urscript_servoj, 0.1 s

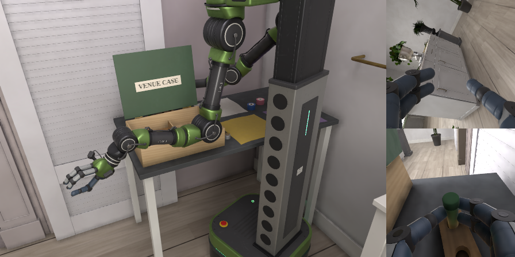R joints -26 37 43 71 -86 7, 604 252 64, 27 86 -42, 95 -30 0, 11, tips 0 -13 145, 12 15 146, -12 15 146. L joints 79 7 98 6 -66 19, 193 843 105, 2 98 -22, 31 -21 -93, 44, tips 0 31 146, 12 -30 147, -12 -30 146. Torso joints 589. Base. Camera -662 1035 715, 67 -58 -46, -67 -74 -4
servoj([-0.4519, 0.6484, 0.7514, 1.2450, -1.5058, 0.1275]) # right
rq_move(233) # right
set_thumb([0.000, -0.013, 0.145]) # right
set_index([0.012, 0.015, 0.146]) # right
set_middle([-0.012, 0.015, 0.146]) # right
servoj([1.3737, 0.1295, 1.7164, 0.1033, -1.1466, 0.3397]) # left
rq_move(167) # left
set_thumb([0.000, 0.031, 0.146]) # left
set_index([0.012, -0.030, 0.147]) # left
set_middle([-0.012, -0.030, 0.146]) # left
set_torso([0.589])
set_base([0.000, 0.000, 0.0000])

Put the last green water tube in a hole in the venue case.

servoj([-0.4431, 0.5989, 0.9155, 1.2395, -1.5434, 0.2373]) # right
rq_move(255) # right
set_thumb([0.000, -0.002, 0.141]) # right
set_index([0.012, 0.006, 0.142]) # right
set_middle([-0.012, 0.007, 0.143]) # right
rq_move(165) # left
set_thumb([0.000, 0.031, 0.145]) # left
set_index([0.012, -0.031, 0.147]) # left
set_middle([-0.012, -0.031, 0.147]) # left
set_base([0.000, 0.000, 0.0002])
